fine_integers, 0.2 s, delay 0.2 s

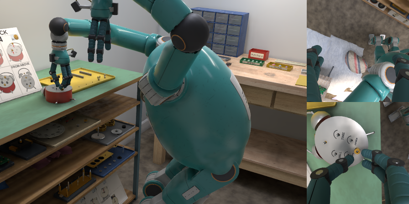R 514 -23 82, 1 0 -100, -88 48 -1, 13, tips 0 -16 146, 12 14 146, -12 15 147. L 248 362 328, 0 0 -100, 0 -100 0, 126, tips 0 75 145, 12 -74 147, -12 -74 147. Base. Camera 14 1334 559, 8 -93 -36, -99 -11 6
51377,-2322,8213,-15983,26976,-70,1343,0,-1591,14566,1151,1438,14635,-1152,1485,14678,24833,36249,32764,31415,-2,6,12610,0,7514,14544,1151,-7408,14653,-1152,-7408,14653,0,0,0

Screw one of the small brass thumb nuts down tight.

51306,-2192,8220,-18432,25358,-58,1366,0,-1623,14576,1152,1475,14647,-1151,1501,14675,24843,36239,32755,31413,-8,6,12610,0,7514,14544,1151,-7408,14653,-1152,-7408,14653,-11,0,3
